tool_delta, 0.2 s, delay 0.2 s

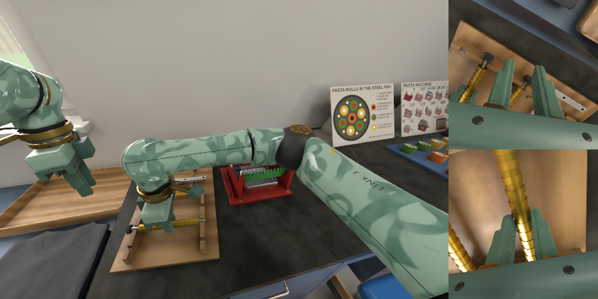R -143 381 216, -1 100 0, 12 0 -99, 19. L -318 267 238, 1 100 -3, -46 3 89, 22. Base. Head -12 34. Camera 1349, 0 57 82, 100 0 0

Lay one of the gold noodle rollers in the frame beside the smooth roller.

R530486437500500499481 L500500500500500500500 B500500500
